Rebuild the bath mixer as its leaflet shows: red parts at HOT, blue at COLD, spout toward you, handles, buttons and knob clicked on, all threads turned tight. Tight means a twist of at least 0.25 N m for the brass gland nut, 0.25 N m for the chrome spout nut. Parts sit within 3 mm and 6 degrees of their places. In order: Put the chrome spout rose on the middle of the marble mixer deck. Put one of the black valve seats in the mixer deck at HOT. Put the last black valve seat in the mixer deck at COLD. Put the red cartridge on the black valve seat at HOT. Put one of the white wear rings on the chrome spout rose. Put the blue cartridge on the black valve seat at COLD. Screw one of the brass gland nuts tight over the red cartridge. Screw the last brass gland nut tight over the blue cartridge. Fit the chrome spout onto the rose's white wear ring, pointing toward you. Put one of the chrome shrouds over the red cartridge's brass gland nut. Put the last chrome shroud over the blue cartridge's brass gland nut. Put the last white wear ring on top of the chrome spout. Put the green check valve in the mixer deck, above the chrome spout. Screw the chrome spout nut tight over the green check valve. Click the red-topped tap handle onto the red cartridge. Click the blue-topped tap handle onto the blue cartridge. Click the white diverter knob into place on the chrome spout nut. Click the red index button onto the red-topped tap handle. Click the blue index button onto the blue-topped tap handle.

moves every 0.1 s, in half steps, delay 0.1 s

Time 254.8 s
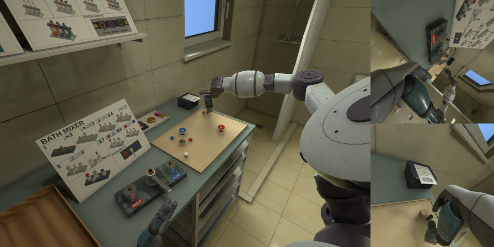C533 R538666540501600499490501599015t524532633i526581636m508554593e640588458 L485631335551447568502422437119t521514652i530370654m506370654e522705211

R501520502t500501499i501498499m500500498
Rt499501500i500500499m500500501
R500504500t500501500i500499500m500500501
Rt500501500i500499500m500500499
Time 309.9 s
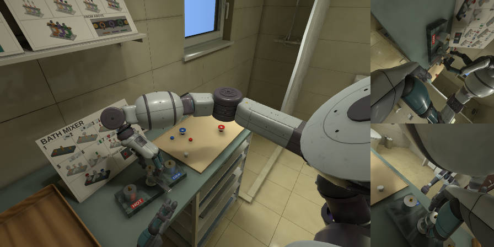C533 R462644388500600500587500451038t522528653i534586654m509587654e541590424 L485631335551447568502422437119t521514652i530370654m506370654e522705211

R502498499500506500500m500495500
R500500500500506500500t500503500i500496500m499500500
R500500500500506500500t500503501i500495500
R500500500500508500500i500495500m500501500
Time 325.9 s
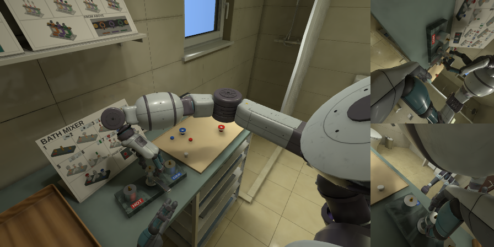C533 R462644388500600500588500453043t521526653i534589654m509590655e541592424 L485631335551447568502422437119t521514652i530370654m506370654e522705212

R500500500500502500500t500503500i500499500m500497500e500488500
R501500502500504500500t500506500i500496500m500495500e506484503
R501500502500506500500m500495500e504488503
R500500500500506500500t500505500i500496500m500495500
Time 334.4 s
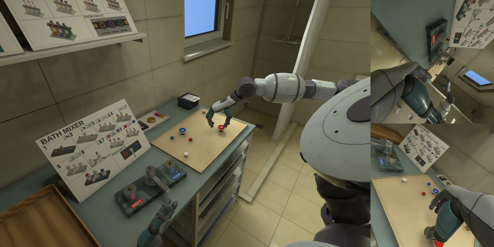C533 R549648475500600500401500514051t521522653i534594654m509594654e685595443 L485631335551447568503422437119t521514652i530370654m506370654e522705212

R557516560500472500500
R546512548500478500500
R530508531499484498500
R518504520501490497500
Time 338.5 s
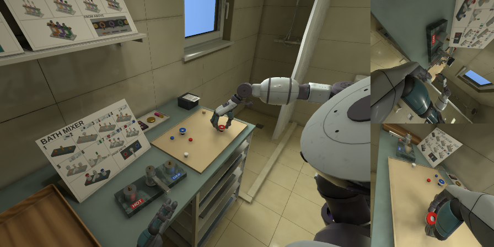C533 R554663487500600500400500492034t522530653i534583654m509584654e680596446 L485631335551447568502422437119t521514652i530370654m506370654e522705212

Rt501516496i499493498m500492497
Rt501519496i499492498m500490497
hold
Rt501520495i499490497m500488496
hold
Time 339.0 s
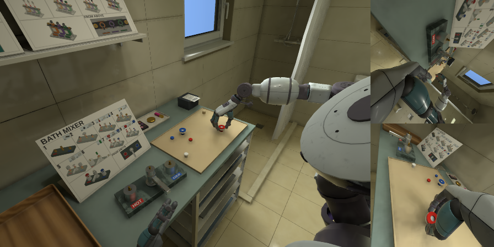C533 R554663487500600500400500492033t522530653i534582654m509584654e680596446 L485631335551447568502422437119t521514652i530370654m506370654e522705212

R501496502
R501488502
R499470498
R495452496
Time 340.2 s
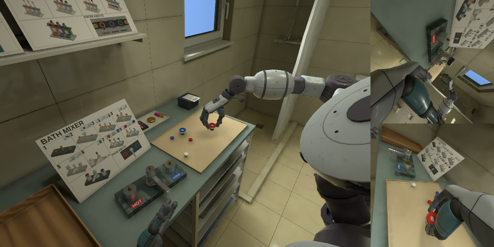C533 R532645464500600500400500492032t522530653i534582654m509584654e669588451 L485631335551447568502422437119t521514652i530370654m506370654e522705212

R423482416t502528492e437472518
R423482416e432470516
R425482415500498500500e431468515
R423480416e425468513
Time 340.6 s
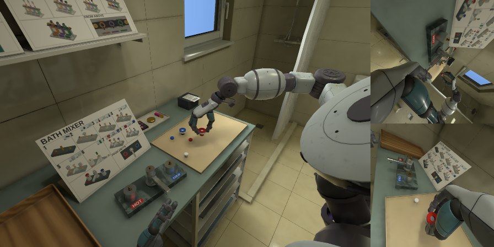C533 R516642447501600500400501492032t521530653i534581654m509584654e654582454 L485631335551447568502422437119t521514652i530370654m506370654e522705212

R423480416e422466510
R423482416e418468508
R423480416e412470504
R426482417e411468500
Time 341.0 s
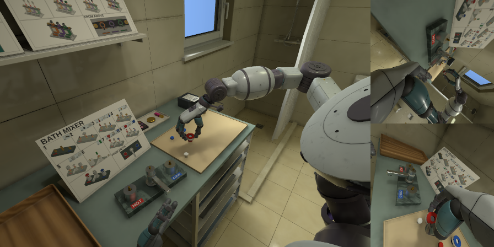C533 R500637430501600500400501491032t521530653i534581654m509584654e637575456 L485631335551447568502422437119t521514652i530370654m506370654e522705212

R424482418e407468496
R424480418e407466491
R423482416e405470488
R425482415e401468480
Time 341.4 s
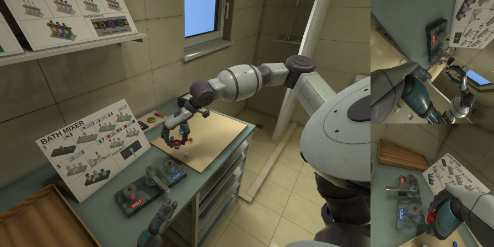C533 R484634414501600500400501491032t521530653i534581654m509584654e617568455 L485631335551447568502422437119t521514652i530370654m506370654e522705212

R423480416e404468477
R423480416e403470472
R423482416499498503500e406472469
R426482417e409474465
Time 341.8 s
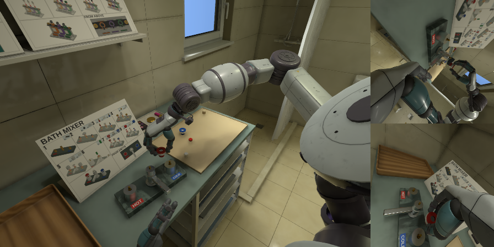C533 R468630397501600500400501491032t521530653i534581654m509584654e596562449 L485631335551447567502422437119t521514652i530370654m506370654e522705212

R426482417e406478460
R423482416e406480455
R425484420e408482452
R430490424e414486451
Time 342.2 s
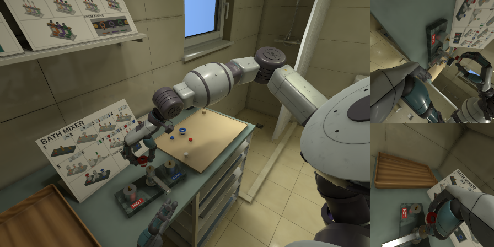C533 R451626378501600500400501491032t521530653i534581654m509584654e577557440 L485631335551447568502422437119t521514652i530370654m506370654e522705212

R444508437e428498459
R459534454e444512471
R477552474e466520487
R490554490
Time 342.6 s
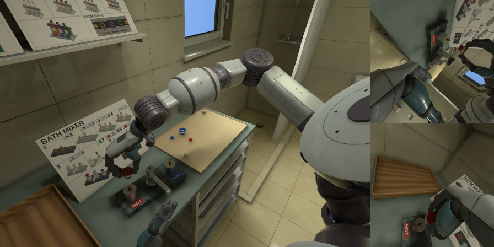C533 R443632370501600500400501491032t521530653i534581654m509584654e565559434 L485631335551447568502422437119t521514652i530370654m506370654e522705212

R497542499
R501530502
R502518499
hold
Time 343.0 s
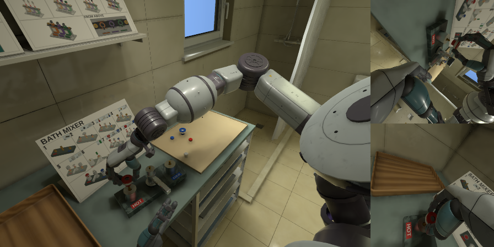C533 R443639370500600500400500491032t521530653i534581654m509584654e563562435 L485631335551447568502422437119t521514652i530370654m506370654e522705212

hold
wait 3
R500508500503500496500
R499516498504500495500
R499520498503500496500
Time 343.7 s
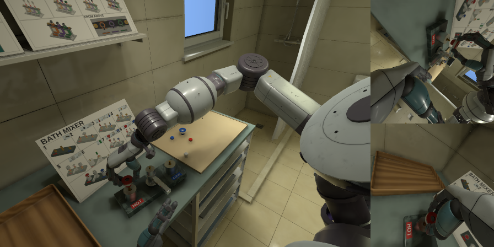C533 R443640370501600501400501491032t521530653i534581654m509584654e562562434 L485631335551447568502422437119t521514652i530370654m506370654e522705212

R500516500
R501510502
hold
hold
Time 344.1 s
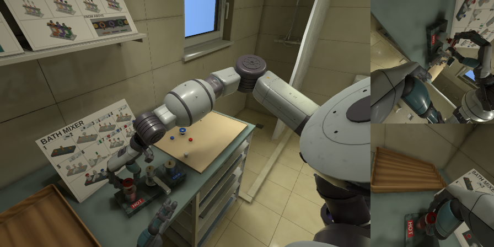C533 R443643370502600501400502491032t521530653i534581654m509584654e561564434 L485631335551447568502422437119t521514652i530370654m506370654e522705212

hold
hold
R500508500e498494496
R500518500
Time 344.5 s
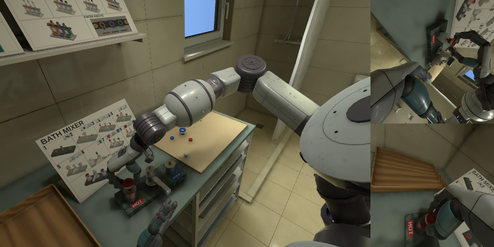C533 R443643370502600502400502491032t521530653i534581654m509584654e561563434 L485631335551447568502422437119t521514652i530370654m506370654e522705212

R500524500
R500526500
R500526500
R498530501
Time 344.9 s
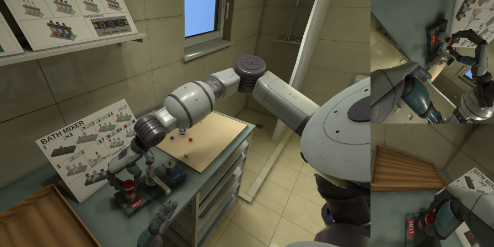C533 R443645369502600502400502491032t521530653i534581654m509584654e561564434 L485631335551447568503422437119t521514652i530370654m506370654e522705212

R501530502
R501528502
R501518502
R501506502
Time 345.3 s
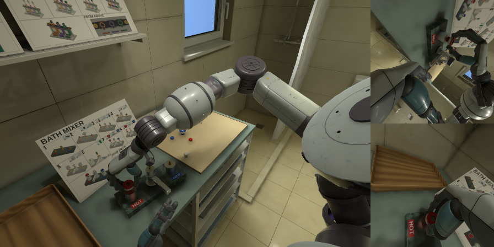C533 R443645369502600502400502491032t521530653i534581654m509584654e561565434 L485631335551447568503422437119t521514652i530370654m506370654e522705212

R500498500
R500492500
R500492500
hold
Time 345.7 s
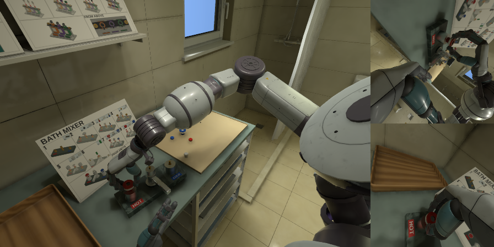C533 R443645369502600502400502491032t521531653i534582654m509584655e561565434 L485631335551447568502422437119t521514652i530370654m506370654e522705212

hold
R500496500t501515497i499494499m500492498e501492497
R500500500t500499500i500499500m500499500
Ri500501500m500501500
R500496500
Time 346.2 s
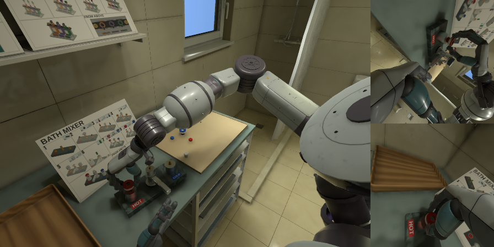C533 R443645369502600502400502491035t521528653i534583655m509585655e561564434 L485631335551447568502422437119t521514652i530370654m506370654e522705212

R501486502t500500499i500501500m500501500
R501470502i500501500m500501500
R505446509t500496500i500505500m500505500e516474500
R512430518t500493501i500509500m500508500e527466504
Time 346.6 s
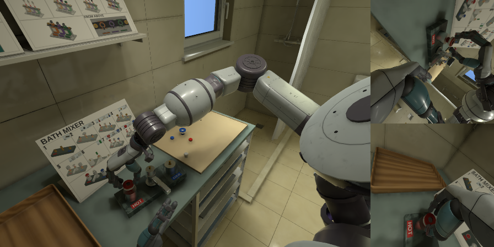C533 R443639370502600502400502491037t522528653i534585655m509587655e562561434 L485631335551447568502422437119t521514652i530370654m506370654e522705212

R524438544500502500500i500509500e546472518
R537462569500504500500t500497500m500504499e560488531
R546492591500506500500e574506544
R552512601499506498500e578520549
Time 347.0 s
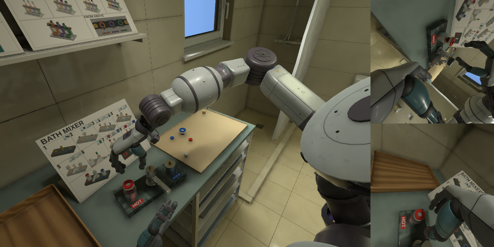C533 R451631385501600502400502494051t521522653i534593655m509594654e574558439 L485631335551447568502422437119t521514652i530370654m506370654e522705212

R553524603499506498500e580526548
R553524603500506500500e583526544
R555524602500506500500e582522538
R555522602500506500500e580526534
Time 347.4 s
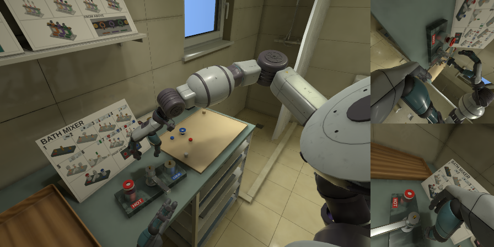C533 R461635403501600501400501497051t521522653i534593655m509594654e591563448 L485631335551447568502422437119t521514652i530370654m506370654e522705211

R555522602500506500500e578530531
R553526603500506500500e579532528
R553524603500506500500e576526523
R553522603499506498500e574526519
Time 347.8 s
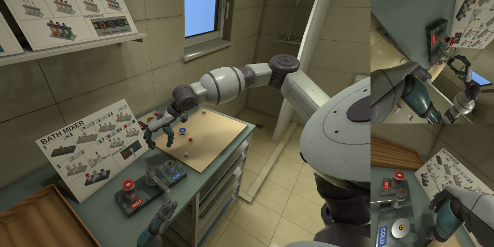C533 R473640424501600501400501501051t521522653i534593655m509594654e608569454 L485631335551447568502422437119t521514652i530370654m506370654e522705211

R553520603500506500500e572526516
R555524602500506500500e568528513
R555524602500506500500e565528511
R553524603500506500500e561526508
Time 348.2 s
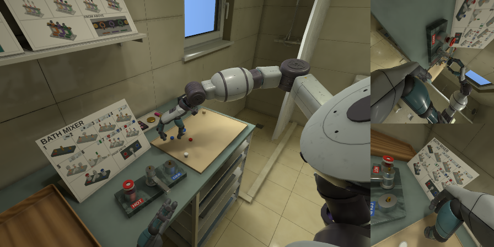C533 R484644445501600500400501505051t521522653i534593655m509594654e622575457 L485631335551447568503422437119t521514652i530370654m506370654e522705211

R553524603500506500500e556530506
R554522600500506500500e556526504
R552524597500506500500e551524502
R547520593500506500500e544524501
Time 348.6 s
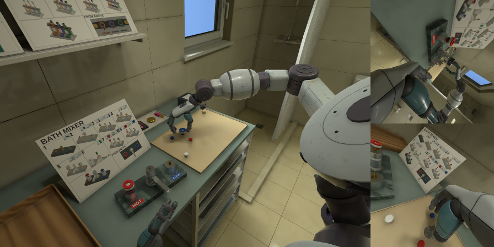C533 R495649466500600500400500510051t521522653i534593655m509594654e634581457 L485631335551447568502422437119t521514652i530370654m506370654e522705212

R540516578500506500500e532520501
R533514562e525516500
R522510541e518510499
R513506525e509504500
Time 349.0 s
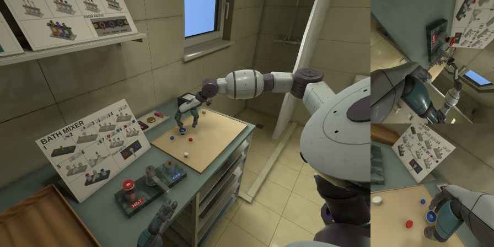C533 R503652479500600500401500512051t521522653i534593655m509594654e639585458 L485631335551447568502422437119t521514652i530370654m506370654e522705212

R505502513
hold
R500500500500502500500
hold
